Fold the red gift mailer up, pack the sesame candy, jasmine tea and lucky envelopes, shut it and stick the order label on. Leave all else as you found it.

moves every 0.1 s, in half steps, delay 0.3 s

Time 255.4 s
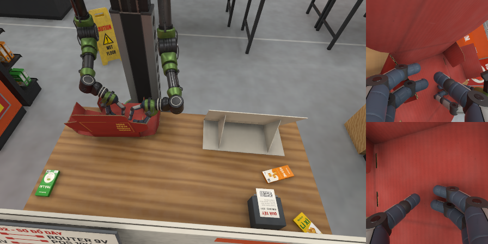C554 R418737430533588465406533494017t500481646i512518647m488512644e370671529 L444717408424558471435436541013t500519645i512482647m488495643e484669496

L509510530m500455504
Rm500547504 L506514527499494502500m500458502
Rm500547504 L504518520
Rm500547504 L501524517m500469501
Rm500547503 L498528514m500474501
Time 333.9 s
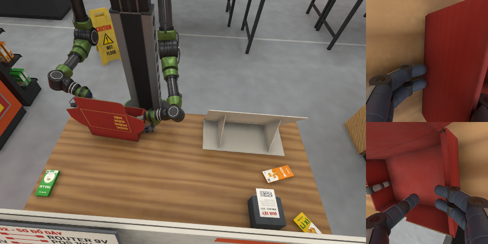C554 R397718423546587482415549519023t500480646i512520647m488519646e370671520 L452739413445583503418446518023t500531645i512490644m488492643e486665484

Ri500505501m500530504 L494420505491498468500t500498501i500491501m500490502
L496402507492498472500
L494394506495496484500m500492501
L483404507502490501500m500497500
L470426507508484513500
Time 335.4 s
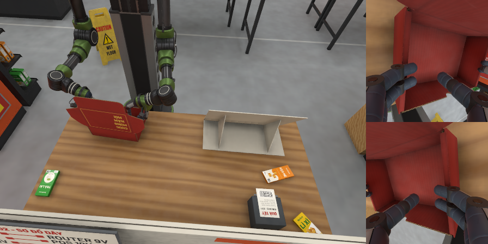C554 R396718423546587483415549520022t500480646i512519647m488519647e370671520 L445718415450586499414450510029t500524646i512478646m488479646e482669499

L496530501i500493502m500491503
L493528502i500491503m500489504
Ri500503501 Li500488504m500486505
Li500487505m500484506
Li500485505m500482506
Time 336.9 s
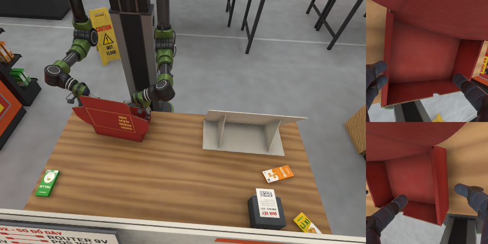C554 R395707423542589482413545520081t500461646i512550645m488570642e370671522 L447709414456590498410457506108t500549646i512426641m488423640e482670501

R499376502475500500500 L632446506510450488500
R499376502475500500500m500495500 L632446508510450488500i500507501m500508501
R499376504474500502500 L632446508510450488500i500503500
R500376506474500502500 L631444510510450488500m500502500
R501376509474500502500 L630444512510450488500
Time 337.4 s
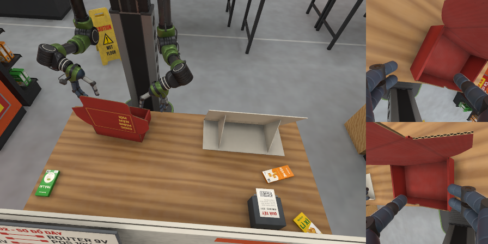C554 R395682423540586468412546512061t500461645i512539646m488539646e370671524 L473697416465593491411464473083t500550646i512449647m488449647e484670506

R502398507479500502500 L630444514509450486500
R500434506 L630444514509450486500
L628444513509450486500
L628442513508450488500
L605452513507458490500
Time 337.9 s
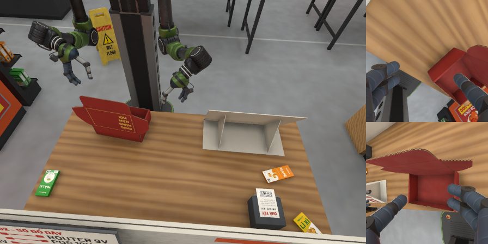C554 R395661423539581455411546506061t500461645i512539646m488538646e370671521 L497687418475596487421472445082t500550646i512451647m488451647e486670506

L568468509
hold
R499500502 L510494503501496498500
L501498503
hold
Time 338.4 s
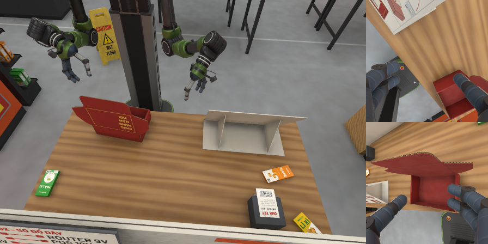C554 R395659424539580454411546505061t500461645i512539646m488538646e370671520 L518678420485598486438480424082t500550646i512451647m488451647e492669502

hold
hold
L499498504
R499498504 L501498504
hold
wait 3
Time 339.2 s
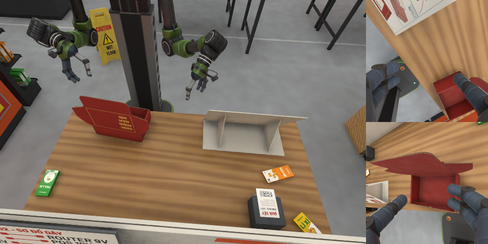C554 R395659423539580454411546505061t500461645i512539646m488538646e370671520 L519678420485598486439480423082t500550646i512451647m488451647e493669501

R499490502e501490498 L499490502e500490500
R499474502e501474498 L497472501e500474500
R499454502e499458496 L497452501e501456498
R499438504e498448493 L499438504e503446497
R499432504e499444491 L499432504e504444495
R499436504e500444494 L499436504e503444497
R499444502e501444498 L499444502e501444498
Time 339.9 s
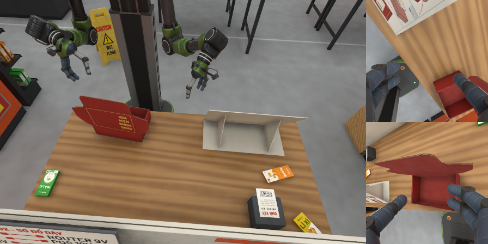C554 R395656424539580454411546505061t500461645i512539646m488538646e370668520 L519675420485598486439480423082t500550646i512451647m488451647e493666501

R499458502e502444507 L499456502e496446505
Re502460507
hold
hold
hold
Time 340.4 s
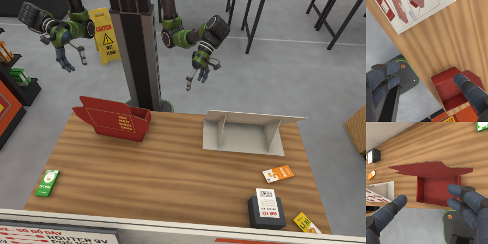C554 R395643424539580454411546505061t500461645i512539646m488538646e370655520 L519662420485598486439480423082t500550646i512451647m488451647e493653501

hold
B503503500
B510512499
B520524499
R506500495 B530535498
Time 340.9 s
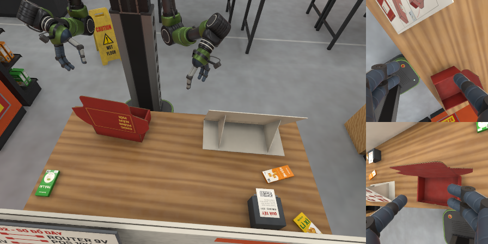C554 R395643423539580454411546505061t500461645i512539646m488538646e370654520 L519661420485598486439480423082t500550646i512451647m488451647e493652501

B536542498
B539545497
B538544497
B535540498
B528532498
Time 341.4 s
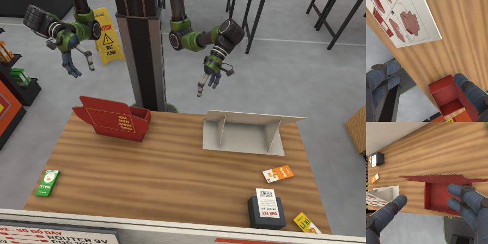C554 R411643407538580454411546506061t500461645i512539646m488538646e386654504 L535661403485598486438480424082t500550646i512451647m488451647e509652484

B518521499
B508509499
B507502500
B516501499
B529504499
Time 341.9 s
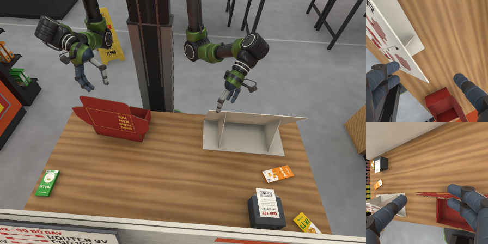C554 R424643393538580454411545506061t500461645i512539646m488538646e399654492 L548662388485598487438480424082t500550646i512451647m488451647e522652471

B541506498
B549507498
B553508497
B553508498
B549507498
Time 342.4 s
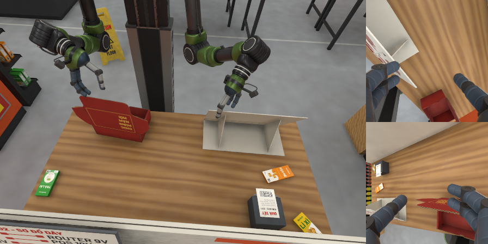C554 R423642379538580453411546507061t500461645i512539646m488538646e400654475 L547661373485598486438480425082t500550646i512451647m488451647e522652454

B542506498
B533504498
B522503499
hold
hold
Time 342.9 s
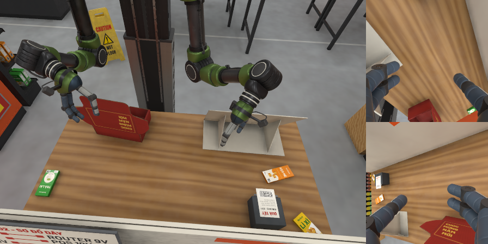C554 R424643355537580454411546507061t500461645i512539646m488538646e401654456 L548661349485598487437480425082t500550646i512451647m488451647e523652433

hold
hold
hold
hold
hold
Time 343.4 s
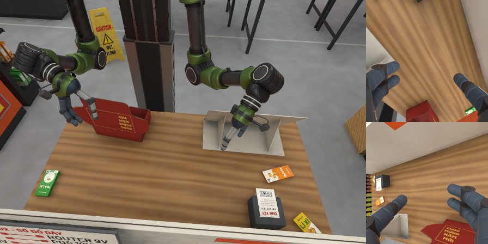C554 R424642353537580453411546507061t500461645i512539646m488538646e401654450 L548661346485598487437480425082t500550646i512451647m488451647e523652428

hold
hold
hold
hold
hold
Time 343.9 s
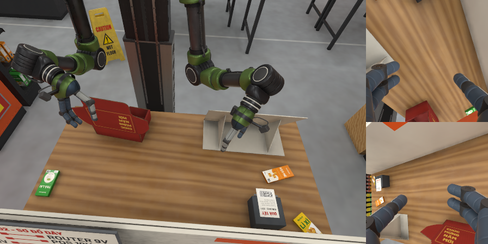C554 R424643352537580453411546507061t500461645i512539646m488538646e401654450 L548661345485598487437480425082t500550646i512451647m488451647e523652427

hold
L534524498503486497500
L570546499506472494500
L601568501507462492500
L611574500507458492500
